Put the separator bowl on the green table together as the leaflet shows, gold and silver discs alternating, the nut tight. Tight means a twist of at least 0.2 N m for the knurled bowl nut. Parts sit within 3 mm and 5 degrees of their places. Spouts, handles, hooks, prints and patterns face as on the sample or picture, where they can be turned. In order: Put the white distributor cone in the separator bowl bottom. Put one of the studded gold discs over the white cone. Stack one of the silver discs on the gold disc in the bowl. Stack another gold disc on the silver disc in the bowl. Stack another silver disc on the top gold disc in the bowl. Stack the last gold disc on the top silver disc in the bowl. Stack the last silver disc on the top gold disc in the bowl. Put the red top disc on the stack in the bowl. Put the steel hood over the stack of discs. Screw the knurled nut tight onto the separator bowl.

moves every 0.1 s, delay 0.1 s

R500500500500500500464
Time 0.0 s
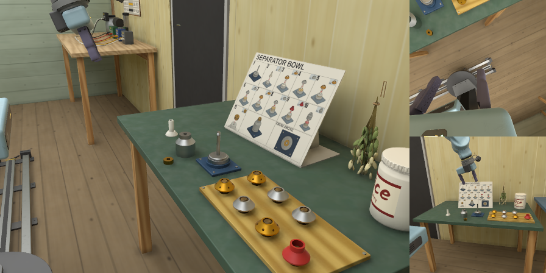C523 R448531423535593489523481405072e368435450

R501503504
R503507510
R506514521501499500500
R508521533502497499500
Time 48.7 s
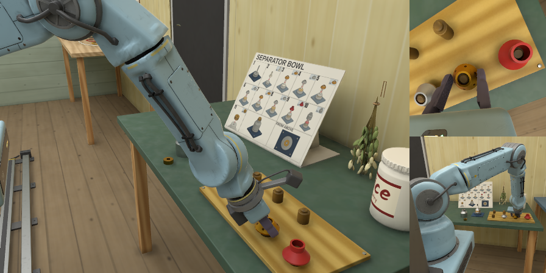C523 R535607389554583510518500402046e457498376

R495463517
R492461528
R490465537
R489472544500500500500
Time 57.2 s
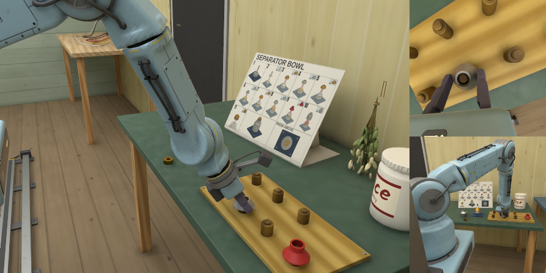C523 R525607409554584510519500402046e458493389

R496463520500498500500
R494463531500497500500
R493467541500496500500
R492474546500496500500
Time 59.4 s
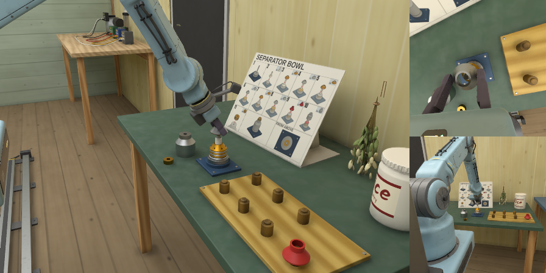C523 R514590469551584520537500407046e445480437

R500520500
R500521500
R500520500
R501514500500500500512e509512494
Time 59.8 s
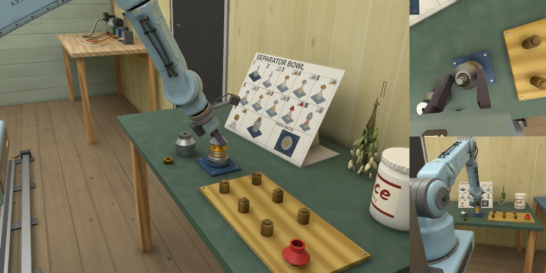C523 R514599469551584520536500407046e450487437

R500507500e506507495
hold
hold
hold
R500500500
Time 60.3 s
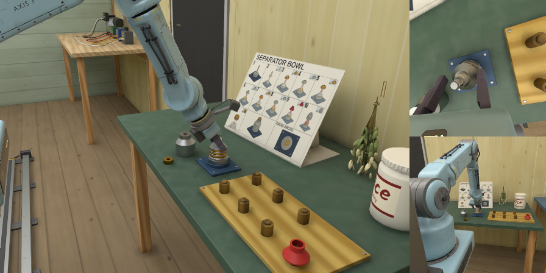C523 R514601469551584520537500407058e451488435

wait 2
R496498495
R492495488
R489492476500501500500
R488491464500503500505
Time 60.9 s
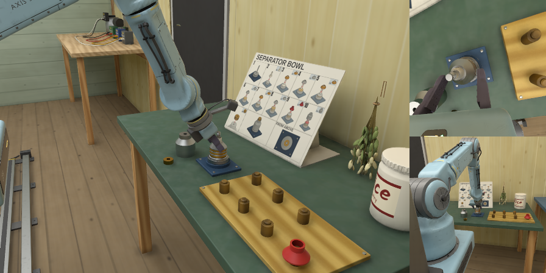C523 R511599464551584520536500407058e451485429

R493492454500506500500
R500495449500509500500
R506498447500512500500
R510499446500512499500
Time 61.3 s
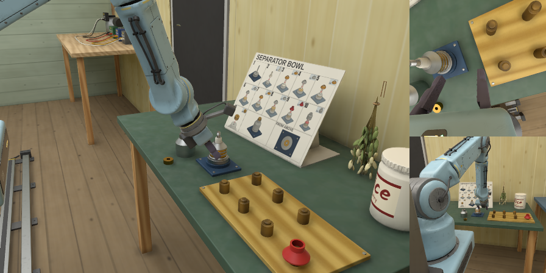C523 R510596442553584513524500403063e452480414

R513500447500512499500
R515501447500512500500
R516502449500512500500
R517503448500513500500
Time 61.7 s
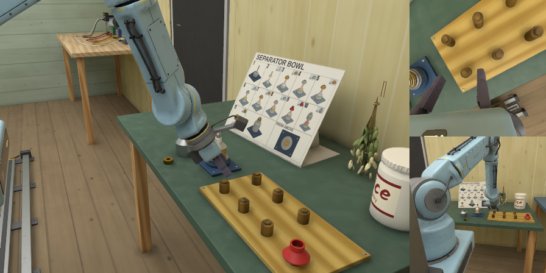C523 R517597420555583503506500400063e453481402

R517504449500512500500
R518504450499512499500
R518505450500512499500
R519505450500512500500
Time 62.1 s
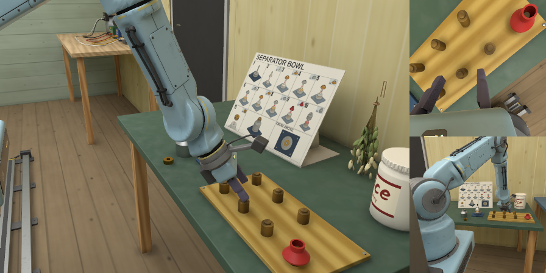C523 R524598398555583493487500401063e455485395

R520506450500512500500
R520507453500511499500
R519509453500510499500
R518509458499508500500
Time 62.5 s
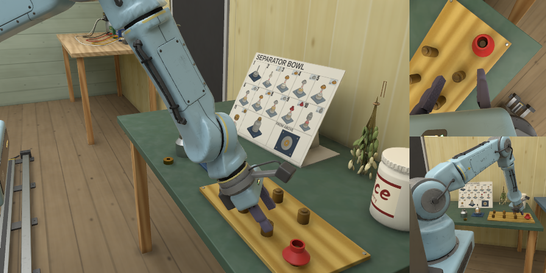C523 R533602376554583484471501404063e458493391

R513509472
R507508484500501500500
R502505492
hold
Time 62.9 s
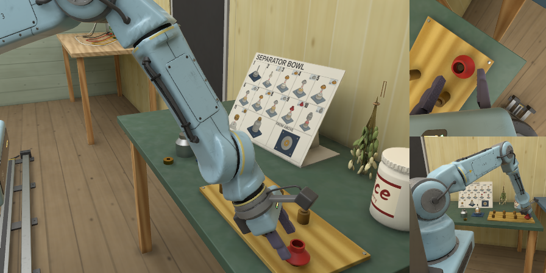C523 R537605367553583482467500406063e460499390

hold
hold
hold
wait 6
R501504500
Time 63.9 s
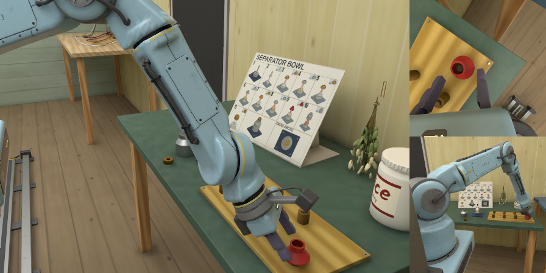C523 R537605368553583482467500406063e460498390

R502508500
R505510500
R509509500
R510505502
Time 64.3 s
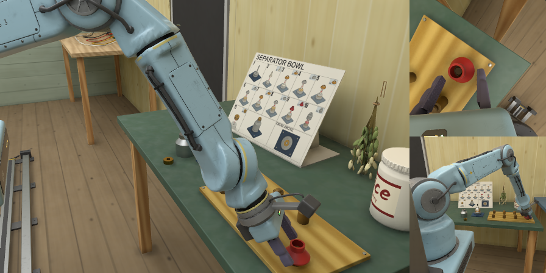C523 R539609368553583482467500406063e462503391

R509502503
hold
R502500501
hold
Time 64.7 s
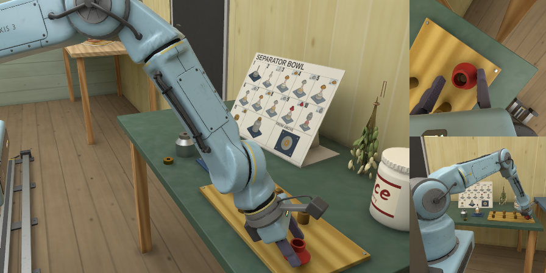C523 R542609369553583482467500406063e463505394

R500500500500500500478
hold
R500500499
hold
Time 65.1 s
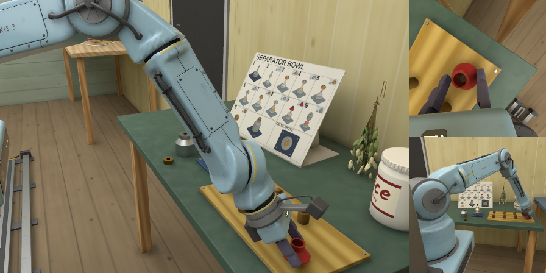C523 R542609369553583482467500406047e463505394

hold
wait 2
R500500500500500500490
hold
hold
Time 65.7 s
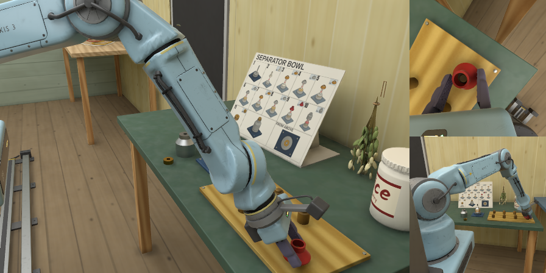C523 R542609369553583482467500406047e463505394

hold
hold
R500493501
R499484503
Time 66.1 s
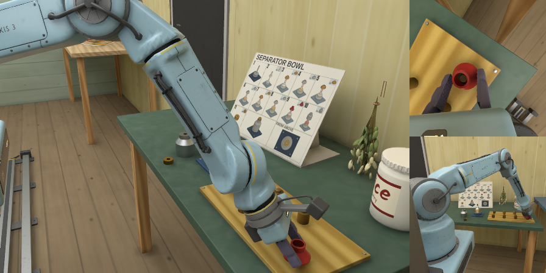C523 R542609369553583482467500406046e463504394

R497472510
R495465518500498500500
R492463528500496500500
R489466537500495500500
